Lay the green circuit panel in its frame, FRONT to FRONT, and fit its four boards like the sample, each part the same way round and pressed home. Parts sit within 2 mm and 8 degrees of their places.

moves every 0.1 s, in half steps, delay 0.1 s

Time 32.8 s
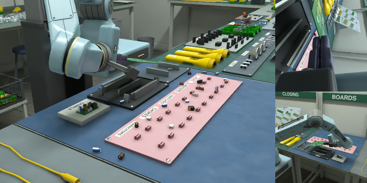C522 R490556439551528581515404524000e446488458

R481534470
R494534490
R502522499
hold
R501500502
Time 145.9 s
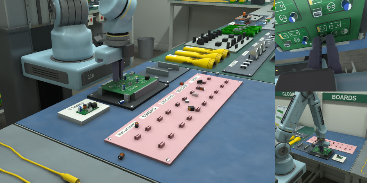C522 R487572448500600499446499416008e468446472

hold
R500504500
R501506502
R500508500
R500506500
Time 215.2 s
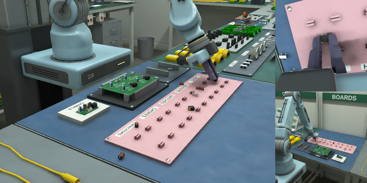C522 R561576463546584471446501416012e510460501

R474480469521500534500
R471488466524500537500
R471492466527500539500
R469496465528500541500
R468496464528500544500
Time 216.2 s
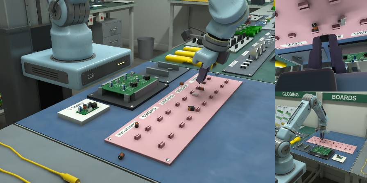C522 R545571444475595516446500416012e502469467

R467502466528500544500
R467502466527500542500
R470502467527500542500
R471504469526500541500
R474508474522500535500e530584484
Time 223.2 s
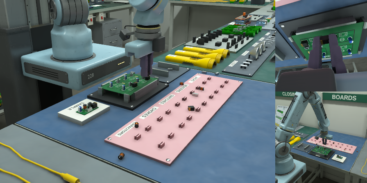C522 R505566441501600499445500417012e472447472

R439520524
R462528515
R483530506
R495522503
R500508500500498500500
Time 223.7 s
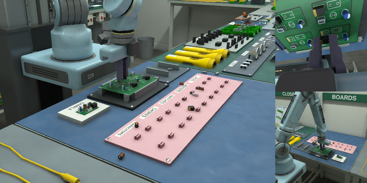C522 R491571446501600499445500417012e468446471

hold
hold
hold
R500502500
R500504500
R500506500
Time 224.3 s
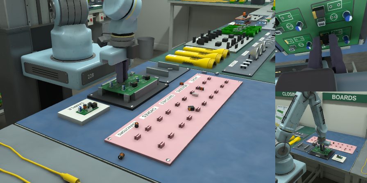C522 R491572446501600499446500416012e468446470

R500506500
R500506500
R500506500
R500506500
R500506500
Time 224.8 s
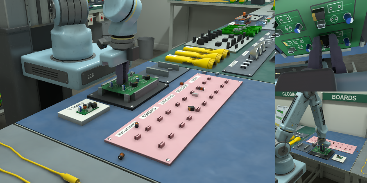C522 R491574446501600499446500416012e469447469

hold
R500500500
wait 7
R501500502500500500510
R501500502500500500505
hold
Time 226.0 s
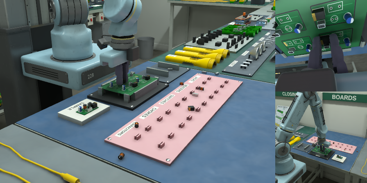C522 R491574446501600499446500416018e469447469

hold
hold
hold
R500490500
R503480498500498500500
R520474487500490500503
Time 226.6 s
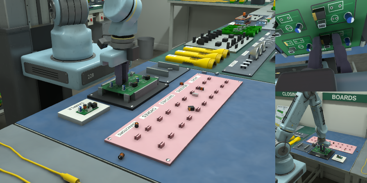C522 R491573446501600499446500416018e469447470

R542476473500480500500
R565488457500470500500
R580500443500462500500
R585510437500460500500
R587512436500458500500
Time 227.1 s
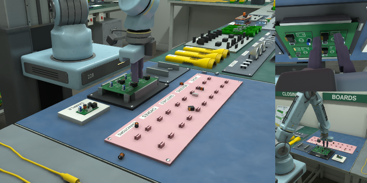C522 R504569438501600500464500407021e471449468

R584512438500458500500
R580514440500460500500
R572516445500464500500
R558518456499472498500
R540520470499480498500
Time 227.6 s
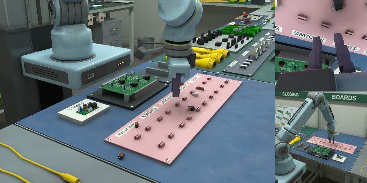C522 R526572422500600500502500400021e480462455

R524522482500488500500
R512514490
hold
hold
hold
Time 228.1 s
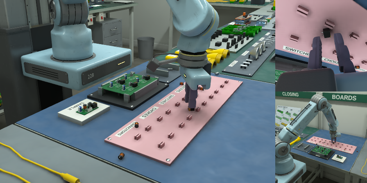C522 R533576417500600500512500401021e484469451

R500508500497502499500
R500514500
R500516500
R499514498
hold
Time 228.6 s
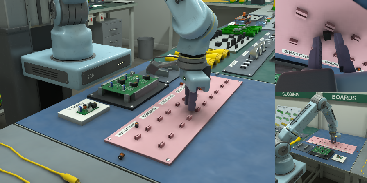C522 R533578417501600499511499401021e485470451

R500504500
R500500500500500500491
hold
R500500500
hold
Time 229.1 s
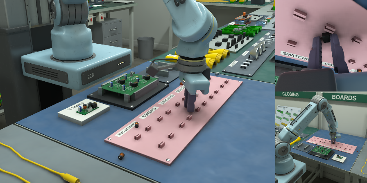C522 R532579417501600499511499401014e485470450

hold
R500500500500500500496
hold
hold
R500492500
R501482502
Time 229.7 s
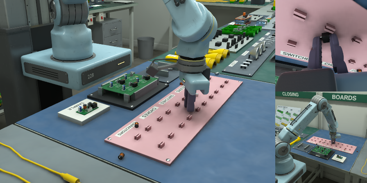C522 R532579417501600499511499401014e485470450

R502472511500496500500
R504472521500490500500
R504492528500486500500
R504516528500486500500
R503526519500490500500
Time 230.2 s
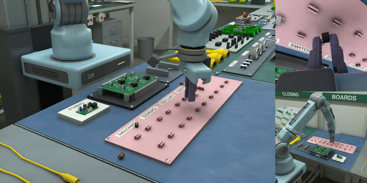C522 R533574421501600499517499402014e484466453

R501526509
R500516500
R500506500500500500510
R500500500500500500506
hold
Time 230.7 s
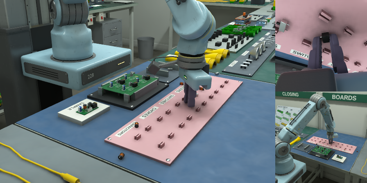C522 R533579423501600499522499402015e486468453

hold
hold
hold
R500488500502490496500
R498480501504478491500
R497482499506456484500
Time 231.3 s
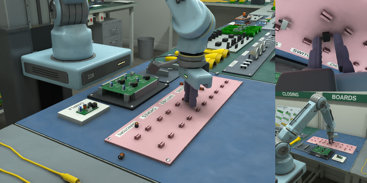C522 R534578423503600500527499404020e485468452

R499494498510436479500
R498498494516426476500
R498498494519424478500
R498498494523424481500
R500500496524424482500
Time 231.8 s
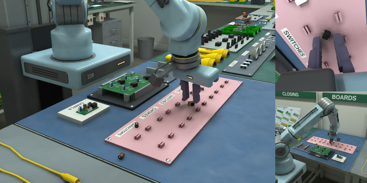C522 R533576422515597519578500437020e468473440

R498500494526426486500
R500498496527426490500
R500498496527430495500
R499500498525436498500
R499508498520452502500
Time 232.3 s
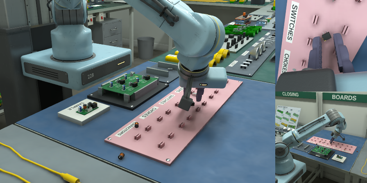C522 R532575421501588548600500499020e466491428

R500514500513466501500
R500510500507482500500
R500504500503494501500
hold
hold
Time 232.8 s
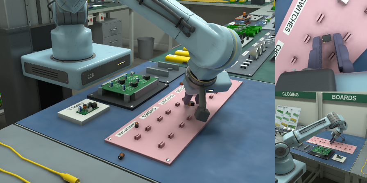C522 R532577421489583554598500521020e473499427

R502504499
R502508499501498502500
hold
R500502500498498501500
hold
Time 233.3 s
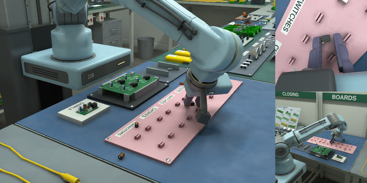C522 R533579421487583555598500522020e474501427

R502500499500500500480
hold
hold
hold
hold
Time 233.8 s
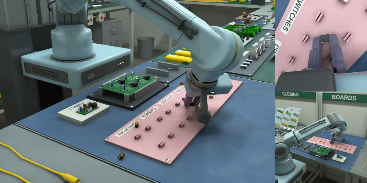C522 R533579421487583554598501522013e474500427

hold
hold
hold
R500490500
R500482500497502499500
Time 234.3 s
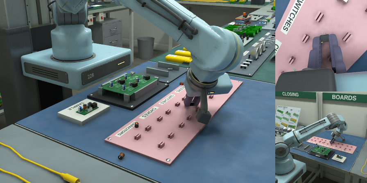C522 R533578421487583554598501522012e474500427

R498474501489514498500
R497472502482530497500
R494476502471546499500
R496488500464556499500
R497494502460558504500e474424533
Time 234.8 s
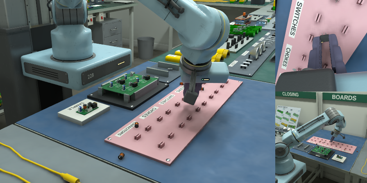C522 R532572421501591540600501496012e467489430

R496496500460560508500
R496498500461560513500
R494498502464560518500
R496498500466560521500
R496498500467562526500
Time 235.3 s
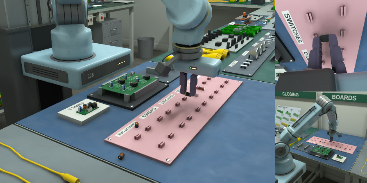C522 R531572421503600505583500443012e469470442

R496498500470562531500
R497498502474560533500
R496498500479560534500
R496498500483560537500
R496500500488560541500
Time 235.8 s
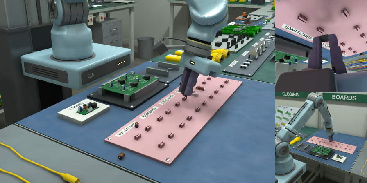C522 R529571422472595487539499408012e490467458

R497502502493560542500
R495502503496562543500
R494500502501560542500
R494500502506558539500
R497502502511554536500
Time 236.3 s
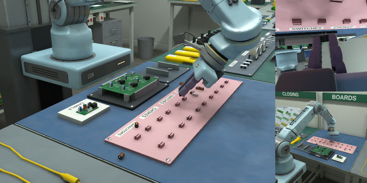C522 R528571422437577510483499401012e507483459

R497504502513550532500e532590480
R497508502513544527500
R499516503512532519500
R498522501509520511500
R498516501
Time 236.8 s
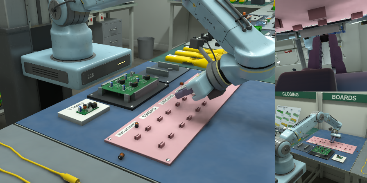C522 R527573422430558542448499415012e513504454

R500506500501502502500
R500500500
hold
hold
R499504498
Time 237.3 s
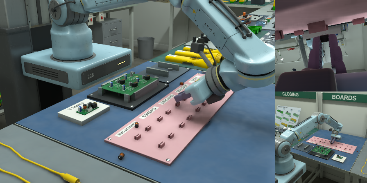C522 R527574423430557544446499416012e514507452

R501508497
R499506498
hold
R500502500
R500506500
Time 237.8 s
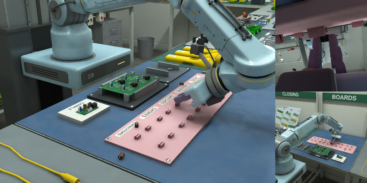C522 R527575422431557544446499416012e514508452

hold
hold
hold
R500500500498500501510
R501500502498500501507
hold
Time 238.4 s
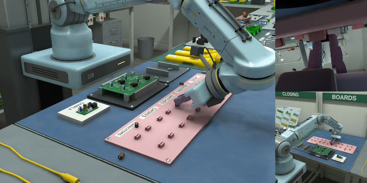C522 R527576422430557544446499416016e514509452

hold
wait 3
R500498500495500492500
R500496500488500481500
R498496501483500473500
R500500500479500466500
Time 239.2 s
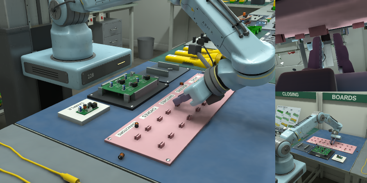C522 R527576422434563541446499416019e512503453

R501500502475500461500
R503500501473500461500
R503500501473500461500
R502500499473500458500
R502500499472500456500
